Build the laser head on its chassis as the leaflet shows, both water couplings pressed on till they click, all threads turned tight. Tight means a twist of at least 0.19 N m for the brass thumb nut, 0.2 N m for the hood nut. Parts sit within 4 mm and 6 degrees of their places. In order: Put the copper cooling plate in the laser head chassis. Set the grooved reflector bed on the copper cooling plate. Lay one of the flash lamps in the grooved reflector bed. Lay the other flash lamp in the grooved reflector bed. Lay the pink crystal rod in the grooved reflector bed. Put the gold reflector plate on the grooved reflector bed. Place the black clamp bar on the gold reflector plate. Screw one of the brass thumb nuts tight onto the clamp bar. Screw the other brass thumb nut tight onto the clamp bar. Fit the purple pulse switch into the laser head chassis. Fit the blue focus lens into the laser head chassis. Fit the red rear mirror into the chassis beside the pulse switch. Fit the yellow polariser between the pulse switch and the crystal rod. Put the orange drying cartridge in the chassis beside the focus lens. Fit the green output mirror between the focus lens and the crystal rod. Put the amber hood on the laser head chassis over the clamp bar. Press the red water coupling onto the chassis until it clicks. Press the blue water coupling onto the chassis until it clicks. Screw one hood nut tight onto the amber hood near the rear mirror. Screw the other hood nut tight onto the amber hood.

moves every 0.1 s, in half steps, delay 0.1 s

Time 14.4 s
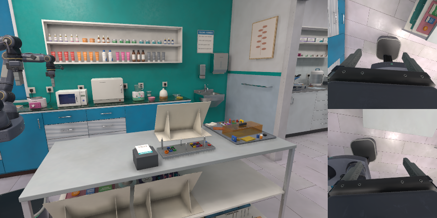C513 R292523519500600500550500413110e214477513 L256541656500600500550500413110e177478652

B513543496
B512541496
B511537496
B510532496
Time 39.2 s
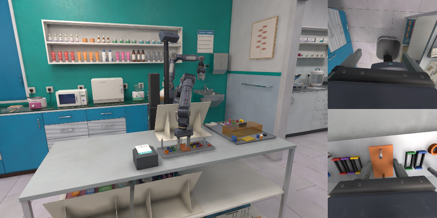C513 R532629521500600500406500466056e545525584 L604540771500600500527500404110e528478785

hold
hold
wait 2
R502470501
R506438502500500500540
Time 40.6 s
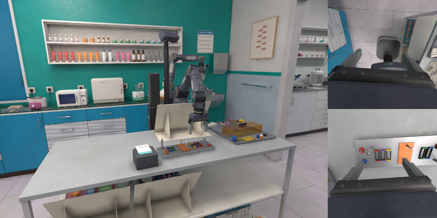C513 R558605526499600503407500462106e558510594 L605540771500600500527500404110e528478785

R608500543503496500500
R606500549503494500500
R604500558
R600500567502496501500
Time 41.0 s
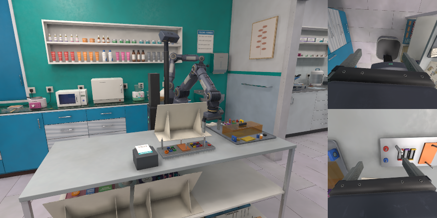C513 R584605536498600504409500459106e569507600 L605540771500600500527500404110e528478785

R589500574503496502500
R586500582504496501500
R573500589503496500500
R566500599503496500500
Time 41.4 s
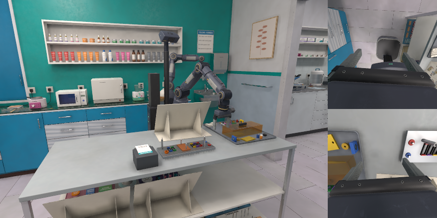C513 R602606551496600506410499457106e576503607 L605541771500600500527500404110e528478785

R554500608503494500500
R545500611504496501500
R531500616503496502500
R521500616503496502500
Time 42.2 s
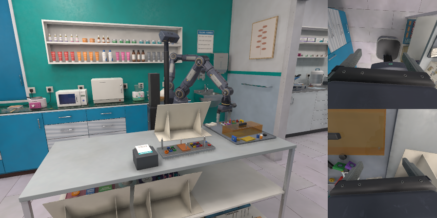C513 R616607598494599509413500451106e575490624 L605541771500600500527500404110e528478785

R480500617503496502500
R475502616503494500500
R470508617504494501500
R468516613e495492514
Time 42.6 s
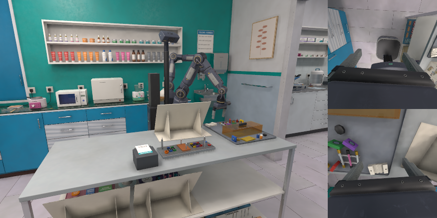C513 R612608622493599511414500448106e572485630 L605541771500600500527500404110e528478785

R471534596503496502500
R473550572
R482554544
R491548518503498500500
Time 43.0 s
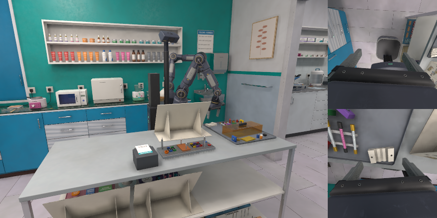C513 R606616640492599512416499446106e578488631 L605541771500600500527500404110e528478785

R496528505
hold
hold
hold
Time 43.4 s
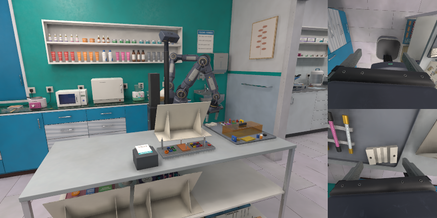C513 R606621641492599513416500445106e582490630 L605541771500600500527500404110e528478785

R498506499491500496496
R500512497484500491500
R499514502481500488500
R499514502484500488500
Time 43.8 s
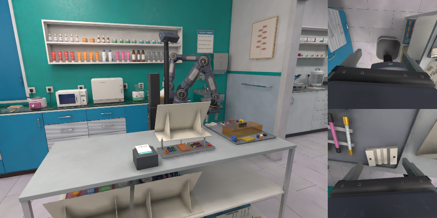C513 R606623641496600506416500446102e584490635 L605541771500600500527500404110e528478785

R497520500489500492500
R498526499
R498526499
R498520499
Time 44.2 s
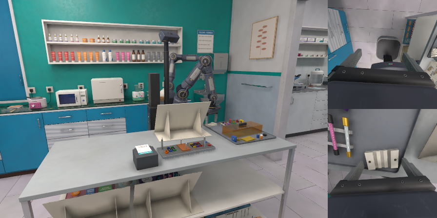C513 R606627641500600500416500446102e591492640 L605541771500600500527500404110e528478785

R497512500
hold
hold
R500498500500500500483
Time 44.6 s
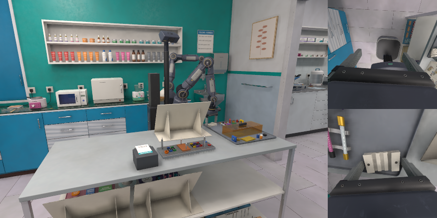C513 R606630641500600500416500446102e593494640 L605541771500600500527500404110e528478785

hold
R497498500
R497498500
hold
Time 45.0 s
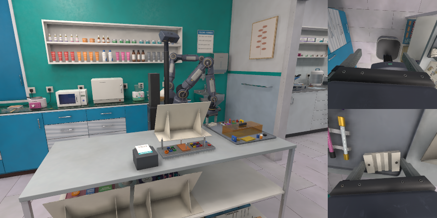C513 R606630641500600500416500446092e593494640 L605541771500600500527500404110e528478785

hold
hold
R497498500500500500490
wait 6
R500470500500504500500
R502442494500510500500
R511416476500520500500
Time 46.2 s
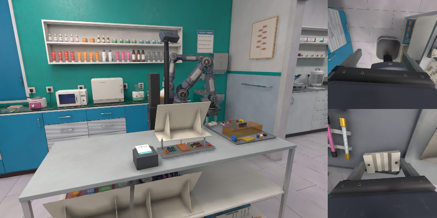C513 R606624641500600500414500448092e587490640 L605541771500600500527500404110e528478785

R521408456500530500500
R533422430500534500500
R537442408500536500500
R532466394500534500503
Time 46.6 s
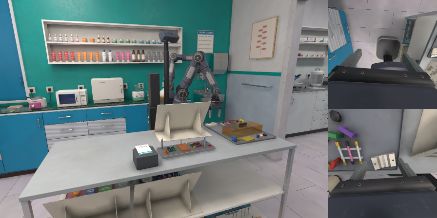C513 R611610630500600500406500466082e573483636 L604540771500600500527500404110e528478785

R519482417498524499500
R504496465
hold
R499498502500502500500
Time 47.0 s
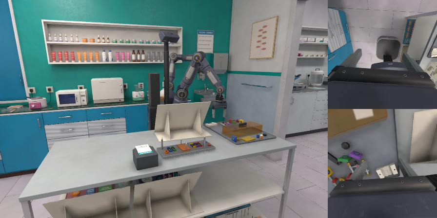C513 R615607617500600500402500479085e572484633 L605541771500600500527500404110e528478785

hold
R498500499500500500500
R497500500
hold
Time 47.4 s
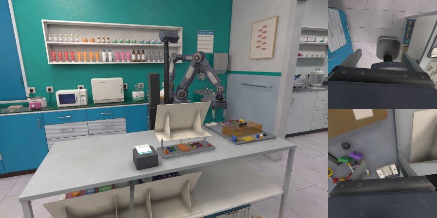C513 R615607617500600500402500480085e572484633 L605541771500600500527500404110e528478785

R496500505500498500521
R489506524500492500500
R481512548500484500500
R472520574500476500500
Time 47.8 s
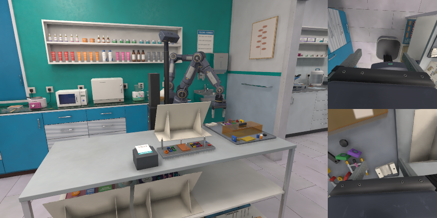C513 R613608622500600500403500474092e572484634 L605541771500600500527500404110e528478785

R465526586500470500500
R467534585500470500500
R473540570501474498500
R482544544501480498500
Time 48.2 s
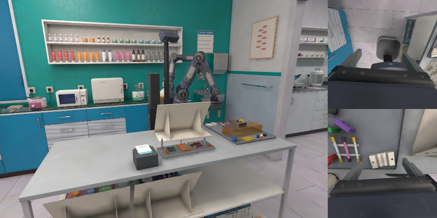C513 R607615638500600500411500455106e577484638 L605541771500600500527500404110e528478785

R490540520500488500500
R496524505
R497508500
hold
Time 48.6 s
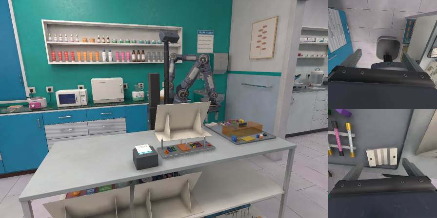C513 R606621641500600500413500451106e583487640 L605541771500600500527500404110e528478785

hold
R498510499501498498496
R498522499
R498530499
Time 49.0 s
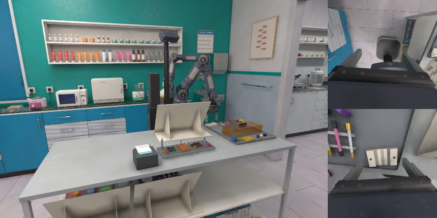C513 R606623640500600500414500450102e585489639 L605541771500600500527500404110e528478785

R500532500
R499528502
R497520500
R497510500
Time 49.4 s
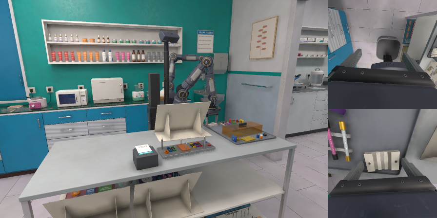C513 R606629640500600500414500450102e592493640 L605541771500600500527500404110e528478785

hold
hold
R497498500500500500483
hold
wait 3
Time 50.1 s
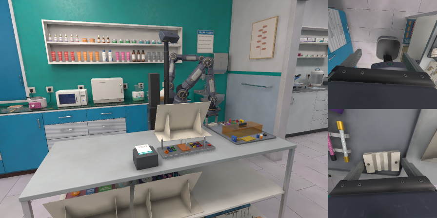C513 R606629640500600500414500450101e592494640 L605541771500600500527500404110e528478785

hold
hold
hold
R500472500500504500490
R502442494500510500500
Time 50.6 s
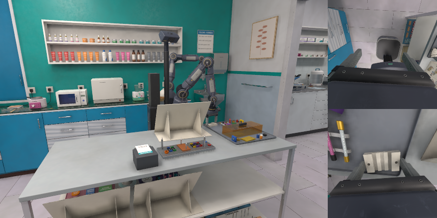C513 R606629640500600500413500450092e591492640 L605541771500600500527500404110e528478785

R511416478500520500500
R521408456500528500500
R531420428500532500500
R537442408500534500500
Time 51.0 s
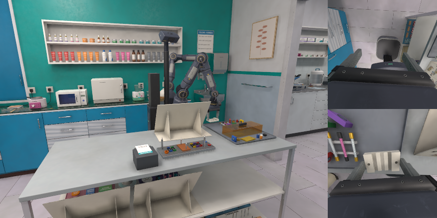C513 R609612634500600500407501464092e573483636 L604540771500600500527500404110e528478785

R532466394500534500500
R525478386498534499500
R510488383497534500500
R497492383499534502500
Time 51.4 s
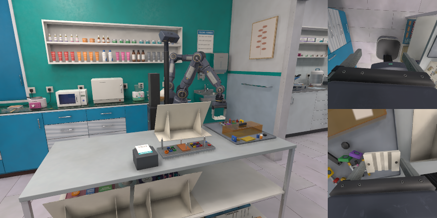C513 R616606612500600500401500488092e574485632 L605541771500600500527500404110e528478785

R483492382500534500500
R471492386498534499500
R455492389498534499500
R446492392498534499500
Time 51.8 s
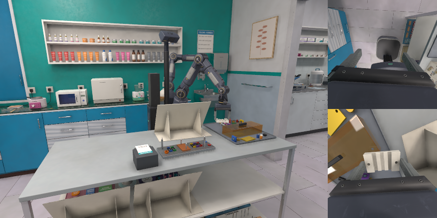C513 R612605588500600500401500512092e576489626 L605540771500600500527500404110e528478785

R437492398500534500500
R431494406500534500500
R423492410499534502500
R415492414497534500500
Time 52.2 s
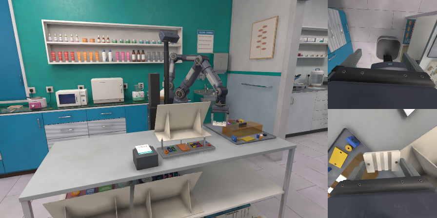C513 R599604567500600501407500536092e575493619 L605540771500600500527500404110e528478785

R413492420498534499500
R409492425500534500500
R402492424500534500500e479524457
R404492431500532500500
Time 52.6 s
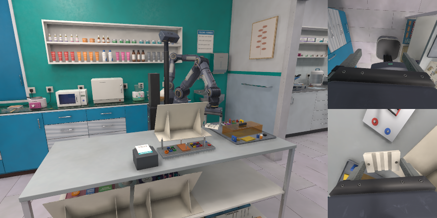C513 R583603552500600500417500556092e574497613 L605541771500600500527500404110e528478785

R399492435499534502500
R398492436499534502500
R395492439497534500500
R393492440498534499500
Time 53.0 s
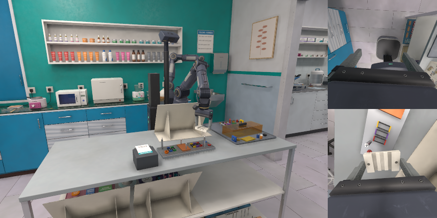C513 R561602536499600500435499576092e568504602 L605541771500600500527500404110e528478785

R395494444498534499500
R395500447500534500500
R406516455499532502500
R426534465499526502500
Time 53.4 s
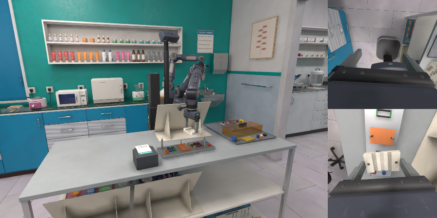C513 R539602525500600501455499589092e560514592 L605540771500600500527500404110e528478785

R457542481499518502500
R482538494500510500500
R499520502498504499500
hold
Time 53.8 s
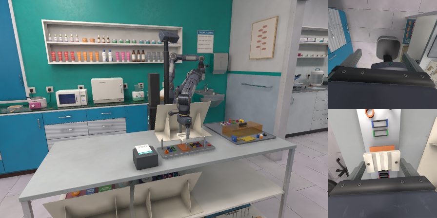C513 R532610521499600501466499594092e557520588 L605540771500600500527500404110e528478785

hold
hold
R499498502
R499500502
R499502502
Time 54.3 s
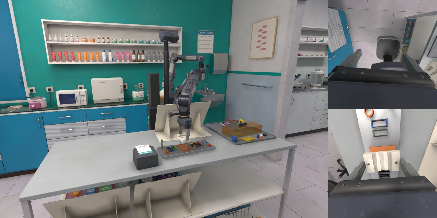C513 R532611521500600500466500594092e557520588 L605540771500600500527500404110e528478785

R499502502
R499504502
R499504502
R499504502
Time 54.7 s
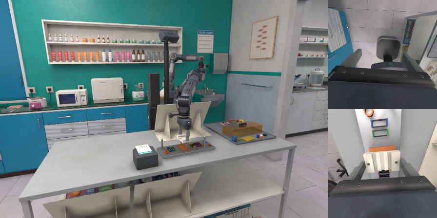C513 R532612521500600500466500594092e557521588 L605540771500600500527500404110e528478785

R499504502
R499504502
R499506502
R499508502
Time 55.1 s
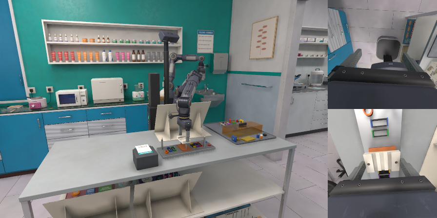C513 R532614521500600500466500594092e557522587 L605540771500600500527500404110e528478785

R498508503
R498508503
R499510502
R499510502
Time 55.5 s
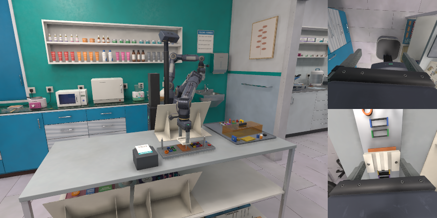C513 R532616521500600500466500594092e557523587 L605540771500600500527500404110e528478785

R497508500
R497508500
R499508502
R499510502
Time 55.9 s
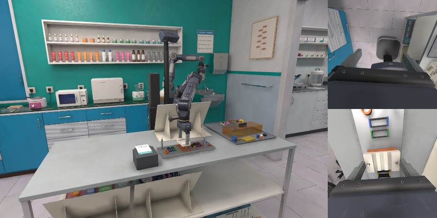C513 R532618521500600500466500594092e557524586 L605540771500600500527500404110e528478785

R499510502
R499510502
R499508502
R499508502
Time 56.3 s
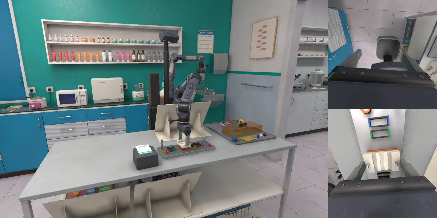C513 R532621521500600500466500594092e557526585 L605540771500600500527500404110e528478785

R499508502
R499508502
R499508502
R499506502
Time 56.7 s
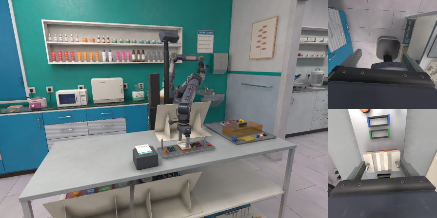C513 R532623521500600500466500594092e557527585 L605540771500600500527500404110e528478785

hold
hold
R499500502502498501510
hold
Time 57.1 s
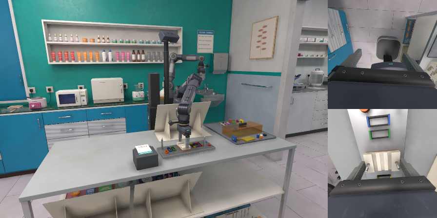C513 R532624521500600500466500594092e557527585 L605540771500600500527500404110e528478785

R500502503500500500500
hold
R499500502
hold
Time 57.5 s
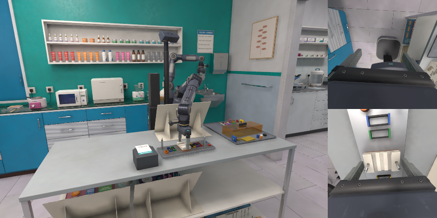C513 R532624521500600500466500594102e557528585 L605540771500600500527500404110e528478785

hold
hold
R502468504500496500500
R509438504500490500500
R533416510497482500500
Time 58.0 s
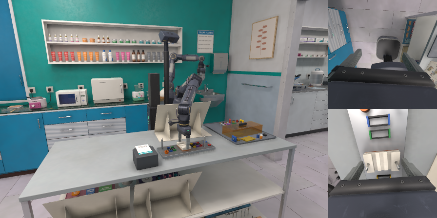C513 R532621521500600500464500593102e558524586 L605540771500600500527500404110e528478785

R557420520499474502460
R583436529499472502460
R596458535499472502460
R603480542497474500500
